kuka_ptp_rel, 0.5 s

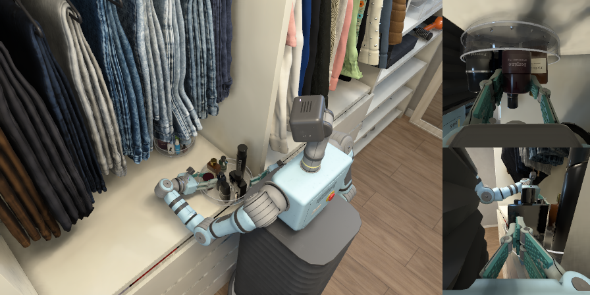R joints -22 10 112 101 -69 89, 263 -31 72, 29 96 4, 96 -29 0, 0. L joints 28 18 82 87 -108 104, 399 114 100, -13 -90 -41, 99 -14 0, 49. Torso joints 402. Camera -326 766 1377, 48 -47 -74, -69 -72 2

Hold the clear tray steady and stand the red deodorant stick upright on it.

L: PTP_REL {A1 -0.63, A2 -0.38, A3 -2.07, A4 -1.16, A5 0.42, A6 -2.77}
L: GRIP(39.5)
